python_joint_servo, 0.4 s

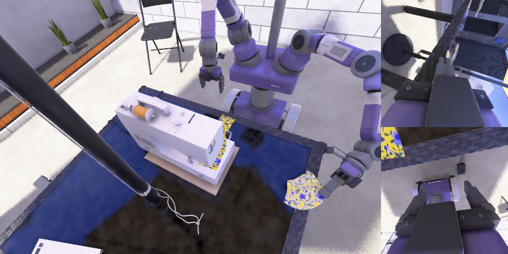R joints -13 17 -6 116 -23 52 22, 395 -168 801, 0 0 -100, 0 -100 0, 94. L joints 45 58 16 64 72 41 -40, 675 408 730, 87 -40 -29, 26 -12 96, 4. Torso joints 14. Camera 1037 217 1477, -44 -42 -79, -51 85 -17
right.servo_j([-0.227, 0.293, -0.105, 2.030, -0.407, 0.906, 0.393])
right.gripper.move(0.094)
left.servo_j([0.786, 1.017, 0.281, 1.122, 1.252, 0.714, -0.694])
left.gripper.move(0.004)
torso.move(0.014)

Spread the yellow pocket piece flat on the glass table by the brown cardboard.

left.servo_j([0.778, 0.823, 0.295, 1.294, 1.236, 0.721, -0.637])
left.gripper.move(0.000)
